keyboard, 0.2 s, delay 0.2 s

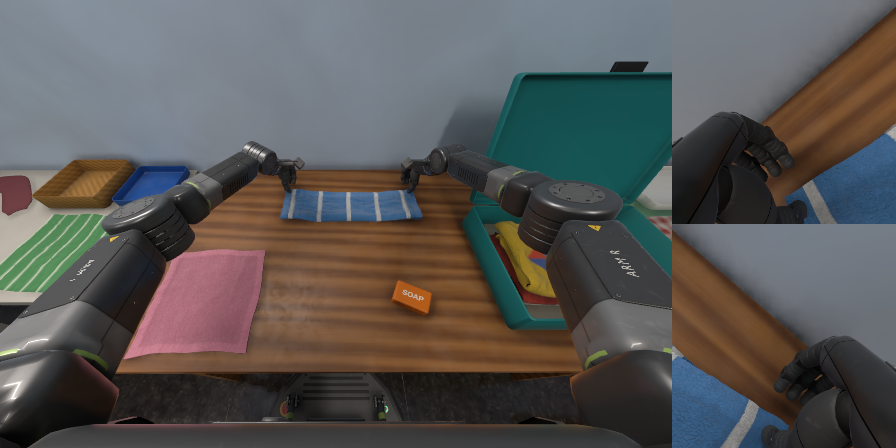R 257 552 611, -5 100 2, -14 -3 99, 33, tips 14 23 124, 21 70 125, 4 71 126, -13 71 122, -28 73 109. L -165 551 612, 5 100 2, -14 3 -99, 32, tips 15 -23 124, 21 -70 125, 4 -71 125, -13 -71 122, -27 -73 109. Base. Head 0 48. Camera 587, 0 79 62, 100 0 0

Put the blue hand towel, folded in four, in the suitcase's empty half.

R> r13 s2 i1 l1 z4 thumb 1 -2 0 middle 0 1 0 ring 0 1 0 little 0 1 0 L> r13 s2 i1 z5 thumb 0 1 0 index 0 -1 0 middle 0 -2 0 ring 0 -1 0 little 0 -1 0
